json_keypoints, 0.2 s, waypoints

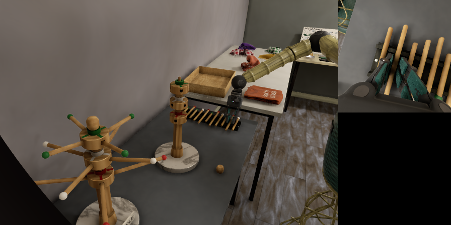R 641 -380 34, -2 31 -95, 100 6 0, 20. Camera 330 903 756, 44 -76 -47, -86 -51 2
{"arm": {"points": [643.8, -417.1, 147.9, 621.1, -380.9, 33.9, 661.1, -378.5, 33.8]}}

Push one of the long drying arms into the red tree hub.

{"arm": {"points": [642.9, -417.5, 148.2, 629.9, -380.8, 34.3, 650.9, -379.5, 34.2]}}
